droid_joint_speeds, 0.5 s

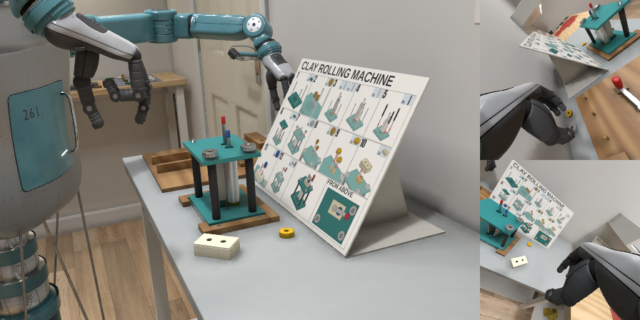R joints 63 67 -21 128 77 -95 33, 448 -302 263, 0 0 -100, 97 26 0, 24, tips 15 19 125, 15 74 125, 6 43 74. L joints 101 61 -97 74 116 -54 -46, 596 374 130, 5 2 -100, -66 75 -1, 37, tips 15 -21 125, 24 -73 126, 7 -73 125. Torso joints 251. Base. Camera 730 -923 393, -19 94 -29, 98 17 -8

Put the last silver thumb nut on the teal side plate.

[0.02, 0.00, 0.00, 0.00, 0.01, -0.02, 0.00, 0.74, 0.000, 0.000, 0.000, 0.000, 0.000, 0.000, 0.000, 0.000, 0.000, -0.22, -0.42, -0.05, -0.61, 0.10, 0.21, -0.16, 0.62, 0.000, 0.000, 0.000, 0.000, 0.000, 0.000, 0.000, 0.000, 0.000, -0.005, 0.000, 0.000, 0.000]
